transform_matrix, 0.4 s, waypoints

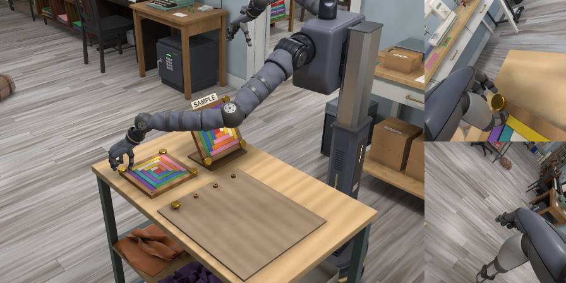R 438 54 341, 0 0 -100, 100 0 0, 96, tips 15 -12 123, 21 106 124, 4 106 125, -13 107 122, -28 104 102. L 445 769 33, 0 0 -100, -71 -71 0, 25, tips 15 -19 124, 16 -75 126, 7 -44 66, -10 -42 59, -22 -41 53. Base. Camera -774 1639 992, 57 -65 -51, -76 -65 -2
right matrix: 0.000 1.000 0.000 0.438 1.000 0.000 0.000 0.054 0.000 0.000 -1.000 0.341; gripper: 0.096; thumb: 0.015 -0.012 0.123; index: 0.021 0.106 0.124; middle: 0.004 0.106 0.125; ring: -0.013 0.107 0.122; little: -0.028 0.104 0.102
left matrix: 0.708 -0.706 0.001 0.445 -0.706 -0.708 0.001 0.769 0.001 -0.001 -1.000 0.033; gripper: 0.025; thumb: 0.015 -0.019 0.124; index: 0.016 -0.075 0.126; middle: 0.007 -0.044 0.066; ring: -0.010 -0.042 0.059; little: -0.022 -0.041 0.053
base: 0.000 0.000 0.000

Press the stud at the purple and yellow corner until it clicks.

left matrix: 0.708 -0.706 0.003 0.455 -0.706 -0.708 0.002 0.780 0.001 -0.003 -1.000 0.053; gripper: 0.030; thumb: 0.015 -0.015 0.124; index: 0.016 -0.077 0.126; middle: 0.007 -0.043 0.074; ring: -0.010 -0.040 0.065; little: -0.021 -0.039 0.057
